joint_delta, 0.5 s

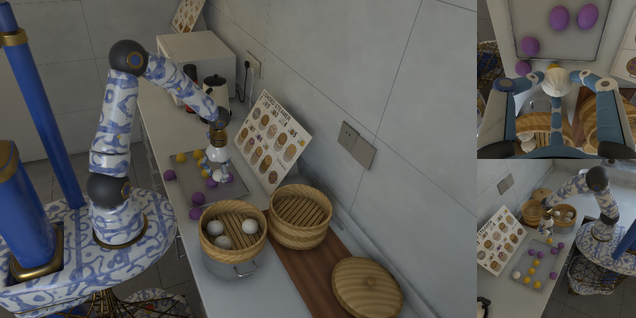R joints -54 25 -41 122 32 40 18, 424 146 162, 3 8 -100, 89 -45 -1, 46, tips 0 -30 146, 27 16 147, -27 15 146. Torso joints 580. Base. Camera 121 -741 968, 31 72 -62, 93 -37 3

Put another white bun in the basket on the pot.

R619401430563482533434485t500506498i492495497m507496498 B500500500
